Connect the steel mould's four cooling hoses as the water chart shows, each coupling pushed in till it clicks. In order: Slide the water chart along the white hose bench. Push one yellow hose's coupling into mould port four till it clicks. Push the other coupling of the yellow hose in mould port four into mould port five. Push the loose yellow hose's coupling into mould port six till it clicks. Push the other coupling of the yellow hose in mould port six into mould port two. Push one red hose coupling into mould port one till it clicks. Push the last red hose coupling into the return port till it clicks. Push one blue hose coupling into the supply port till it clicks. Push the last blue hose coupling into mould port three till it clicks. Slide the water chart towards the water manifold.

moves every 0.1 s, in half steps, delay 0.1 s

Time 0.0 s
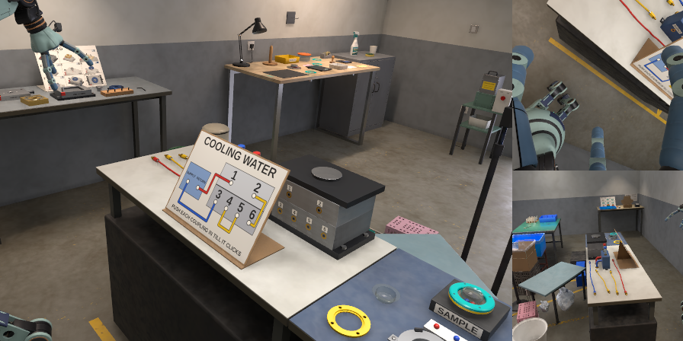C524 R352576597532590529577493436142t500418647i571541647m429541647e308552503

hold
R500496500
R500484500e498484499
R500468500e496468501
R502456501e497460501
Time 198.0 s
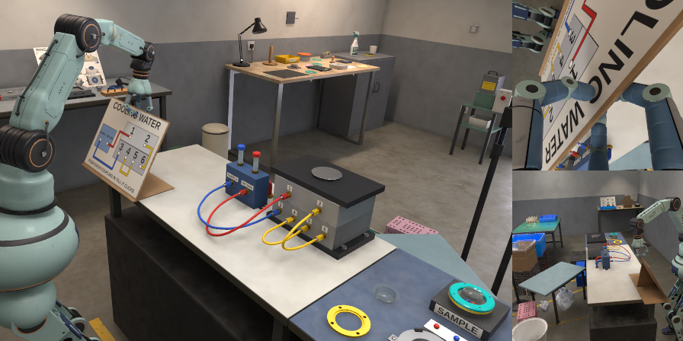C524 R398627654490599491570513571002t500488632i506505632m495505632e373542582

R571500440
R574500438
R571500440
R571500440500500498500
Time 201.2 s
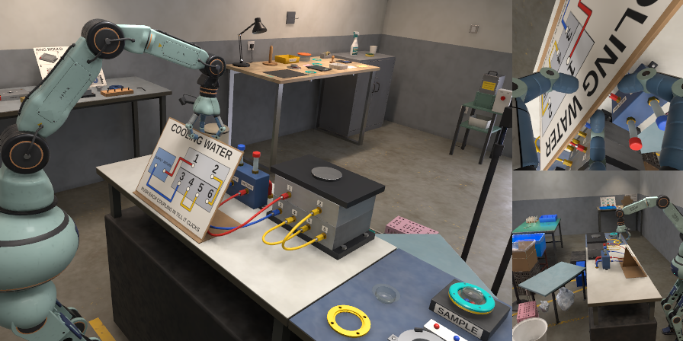C524 R464623601491599493572512568046t500469633i527516632m473515633e397544562

R513452514
R512454509
R509462506
R505480503
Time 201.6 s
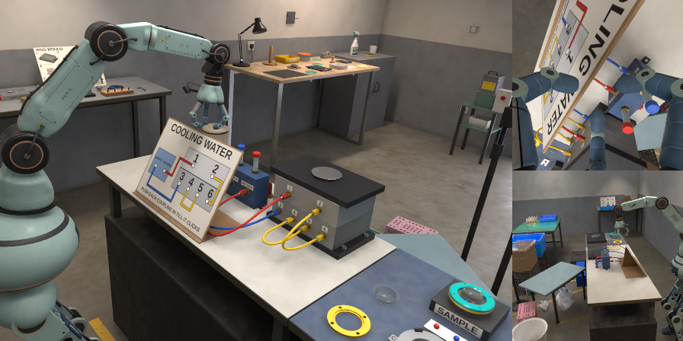C524 R467613603490599492572512568046t500469633i527515632m473515633e399545563

R501494502
hold
hold
R495484497505500495500t500497503i506503507m494504507
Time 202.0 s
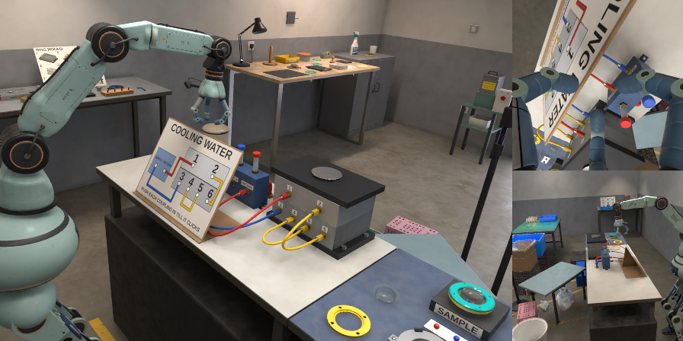C524 R467612604490599492572512568046t500469633i526515632m473515633e399545564

R490468489511500488500t500491510i515509514m485509514
R477454478515500483500t500483513
R462448463515500483500i509505507
R443458446512500486500
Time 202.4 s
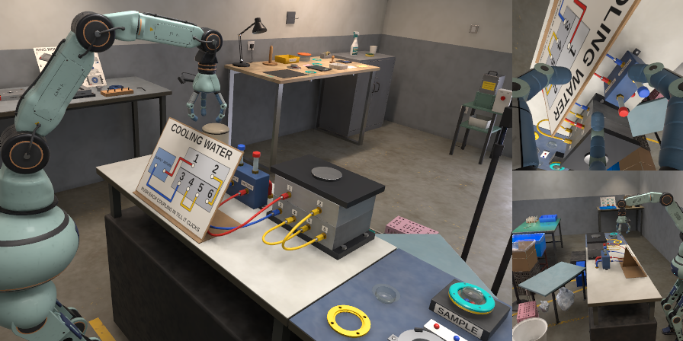C524 R462603599501600502573498569079t500454646i541524646m458524646e387535555

R430474435511500488500
R431478437519500480500
R443476446528500470500
R460478461531500467500
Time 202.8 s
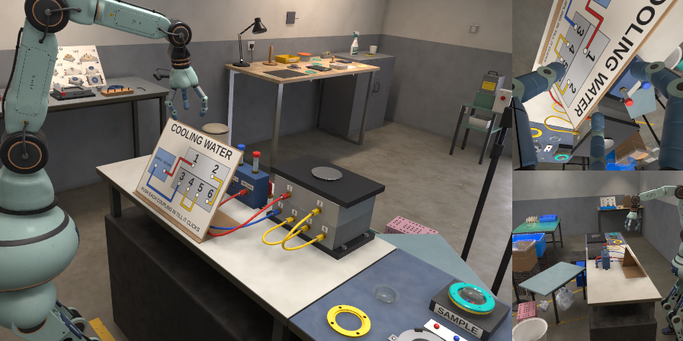C524 R449598587518597517570475566081t500452646i542524647m458524647e361524540

R475482475528500470500
R484486483518500480500
R485490486509500488500
R490494489505500495500
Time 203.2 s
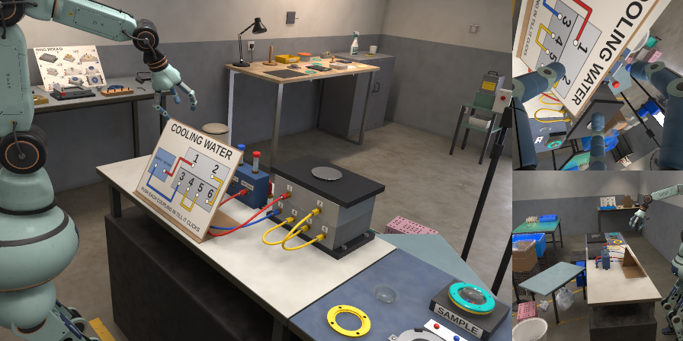C524 R444594582534588532564453561081t500452646i542524647m458524647e344522533

hold
hold
hold
hold
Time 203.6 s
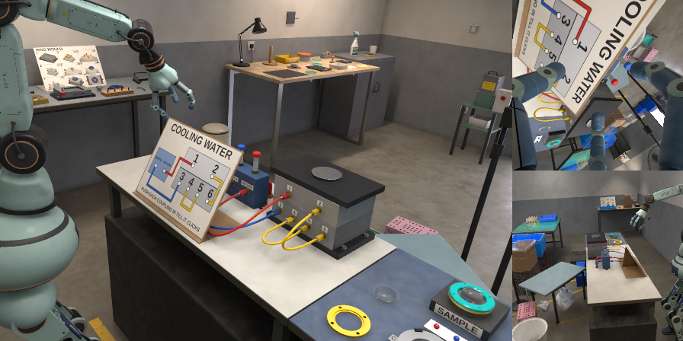C524 R444594582534588533564453560081t500452646i542524647m458524647e343522532

hold
hold
hold
hold
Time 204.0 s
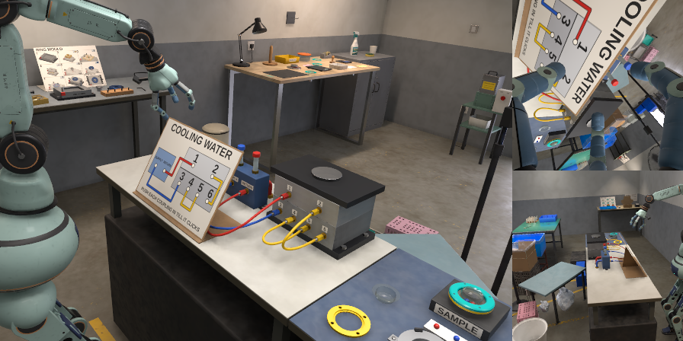C524 R444594582534588533564453561081t500452646i542524647m458524647e343522532

hold
hold
hold
hold
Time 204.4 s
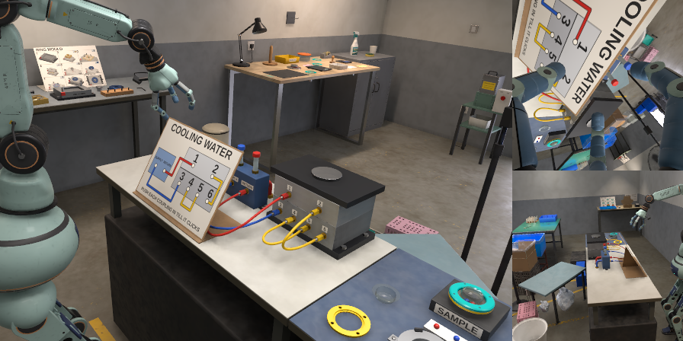C524 R444594582534588533564453561081t500452646i542524647m458524647e343522532

done
